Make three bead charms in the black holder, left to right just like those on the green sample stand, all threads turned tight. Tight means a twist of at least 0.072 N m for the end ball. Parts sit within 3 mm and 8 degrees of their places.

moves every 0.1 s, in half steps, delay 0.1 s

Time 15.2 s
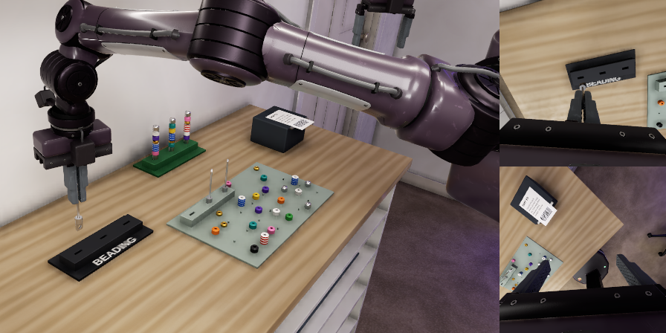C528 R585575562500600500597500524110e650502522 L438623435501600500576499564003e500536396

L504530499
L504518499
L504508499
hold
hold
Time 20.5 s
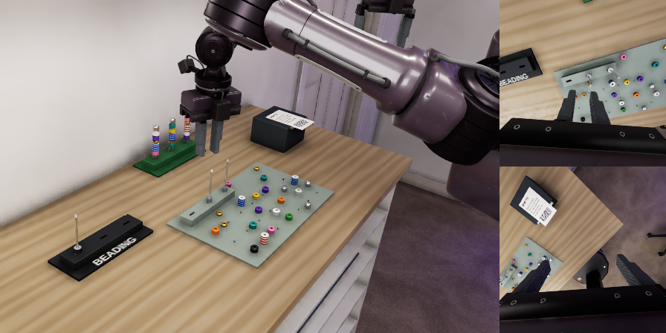C528 R585575562500600500597500524110e650502522 L491619485500600500581500559023e504529413

L503534501
L499522496
L501510497
hold
hold
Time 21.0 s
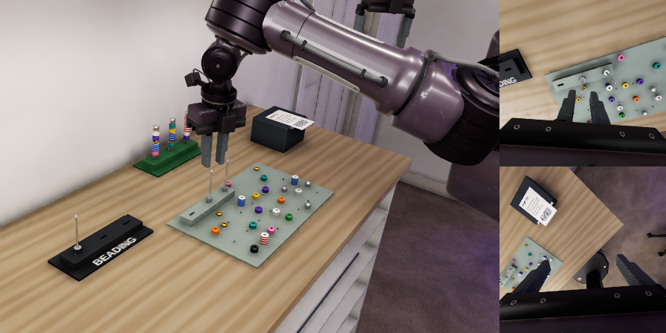C528 R585575562500600500597500524110e650502522 L493626486500600500581500558023e503532416

hold
hold
L501498497
L498500497
hold
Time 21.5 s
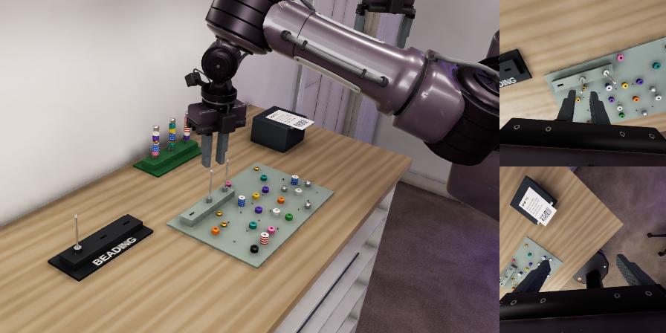C528 R585575562500600500597500524110e650502522 L493626486500600500581500558023e503532416

hold
hold
L503518498
L501538497
L501542497
L502536499
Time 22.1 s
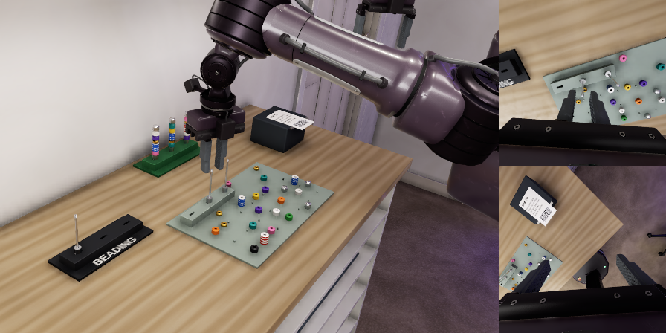C528 R585575562500600500597500524110e650502522 L493630486500600500581500558023e503535417

L503526498
L502516499
hold
hold
L503498498
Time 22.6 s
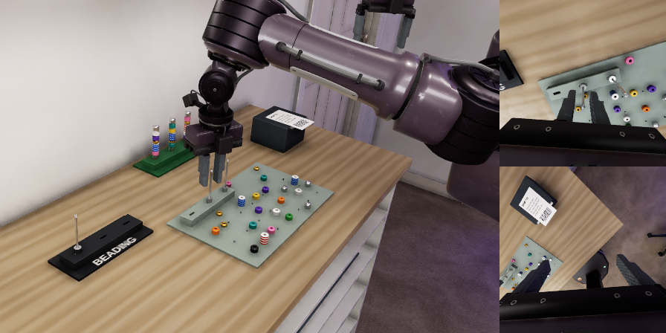C528 R585575562500600500597500524110e651502522 L493637486500600500581500558023e503538418

hold
L502498499500500500477
hold
hold
hold
